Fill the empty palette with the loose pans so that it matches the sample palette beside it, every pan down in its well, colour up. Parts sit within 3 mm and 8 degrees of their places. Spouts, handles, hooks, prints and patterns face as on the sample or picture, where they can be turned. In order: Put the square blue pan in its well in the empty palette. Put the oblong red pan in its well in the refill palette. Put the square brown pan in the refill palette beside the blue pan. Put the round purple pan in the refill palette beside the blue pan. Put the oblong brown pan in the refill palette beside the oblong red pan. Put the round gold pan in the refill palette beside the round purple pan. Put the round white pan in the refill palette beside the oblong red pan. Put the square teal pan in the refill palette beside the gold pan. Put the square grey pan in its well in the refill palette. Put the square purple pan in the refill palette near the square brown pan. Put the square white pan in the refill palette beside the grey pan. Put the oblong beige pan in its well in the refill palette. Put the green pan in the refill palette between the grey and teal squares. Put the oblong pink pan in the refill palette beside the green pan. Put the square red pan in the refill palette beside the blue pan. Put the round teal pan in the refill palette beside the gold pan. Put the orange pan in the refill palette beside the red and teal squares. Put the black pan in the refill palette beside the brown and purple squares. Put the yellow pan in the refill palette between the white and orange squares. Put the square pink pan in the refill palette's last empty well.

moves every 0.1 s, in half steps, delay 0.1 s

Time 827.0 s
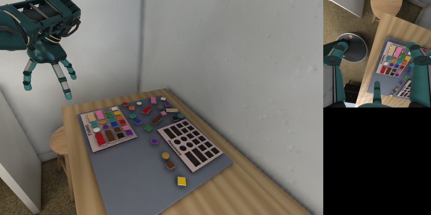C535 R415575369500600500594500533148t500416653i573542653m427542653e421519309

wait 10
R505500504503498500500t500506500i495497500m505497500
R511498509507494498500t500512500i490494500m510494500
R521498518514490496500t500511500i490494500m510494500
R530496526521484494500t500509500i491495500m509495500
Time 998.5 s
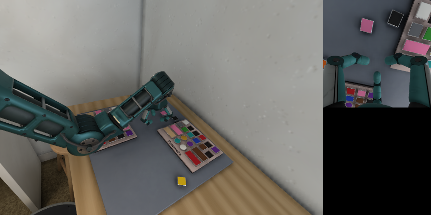C535 R502612382509599510533506406040t500472636i524514637m476514636e455584323

R430500564493464490500
R432500562493464490500
R431500561494464492500
R437500556494466492500
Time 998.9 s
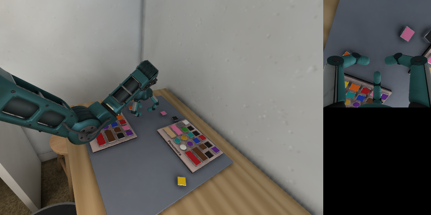C535 R487612395514599508558498418040t500472636i524514637m476514636e449583331

R447500549492468493500
R463502534494474495500
R477502520496482495500
R489506509499490498500
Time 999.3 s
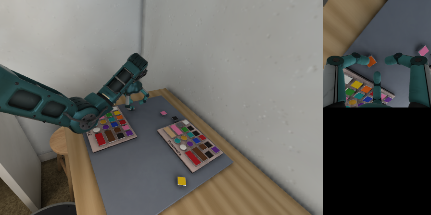C535 R477613404518598506573491433040t500472636i524514637m476514636e445580339

R497506502
hold
R502502499
hold
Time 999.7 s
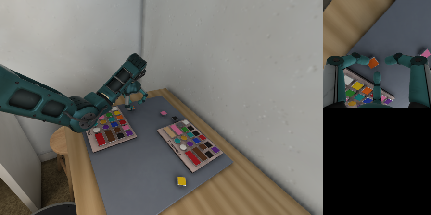C535 R477614405518598506575491435040t500472636i524514637m476514636e445580339

hold
hold
R500512500
R500522500
R500518500
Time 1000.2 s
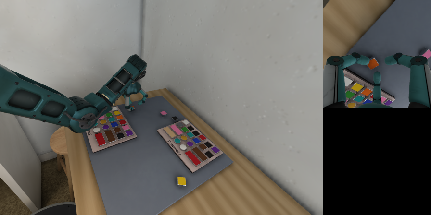C535 R477615405517598506575491435040t500472636i524514637m476514636e445580339

R501508502
hold
R500500500
hold
hold
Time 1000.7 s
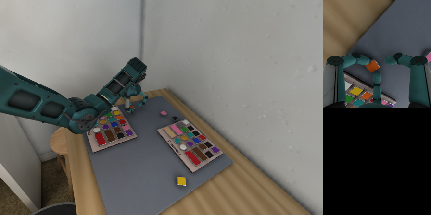C535 R477617405518598506575491435040t500472636i524514637m476514636e444581339

Rt500504500i497499500m502499500
Rt500510500i493496500m507496500
Rt500513500i489494500m510494500
Rt500504500i495497500m505497500
Rt500499498i500500498m503498497
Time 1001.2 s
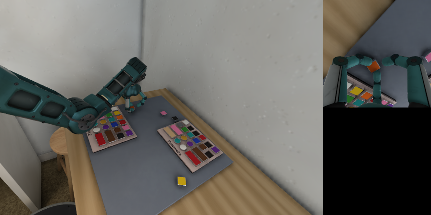C535 R477617405518598506575491435027t500479638i517510637m478513639e444581339

hold
hold
Rt500503498i499499499m503498498
R500494500
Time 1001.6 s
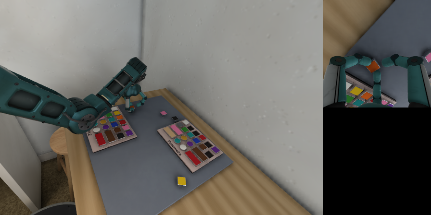C535 R477617405518598506575491435029t500476636i518511635m480512636e444581339

R500486500
R500476500
R502472499
R509476495500506500500
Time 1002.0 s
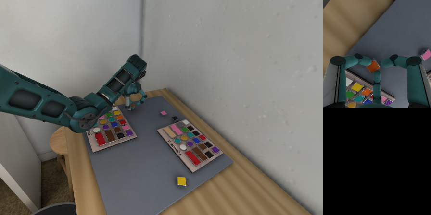C535 R477614405518598507575491435028t500476636i517510634m479512636e445580339

R520482490500516500500
R541490481500526500500
R559494472500536500500
R573498464499540498500
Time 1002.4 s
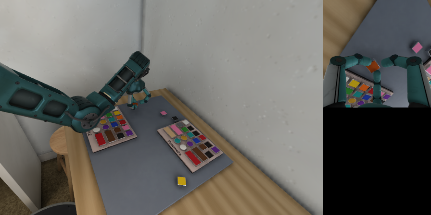C535 R483610402518598504565491425028t500476636i517510634m479512636e447579339

R584498458499540498500
R587500456500540500500
R587500456500540500500
R588500457500540497500
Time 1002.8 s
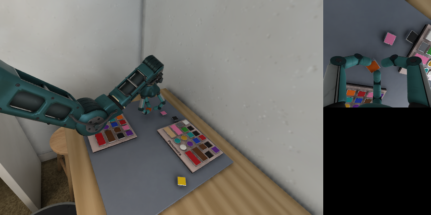C535 R501610393518598498540491409028t500476636i517510634m479512636e453578335

R587498458500538497500
R587500456500538500500
R588500457500540500500
R587500456499540498500
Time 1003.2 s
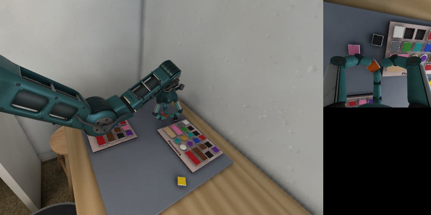C535 R520610383517598492512490401028t500476636i517510634m479512636e461574332

R585498457500540497500
R587498458502540499500
R587500458502540499500
R581500461499540498500
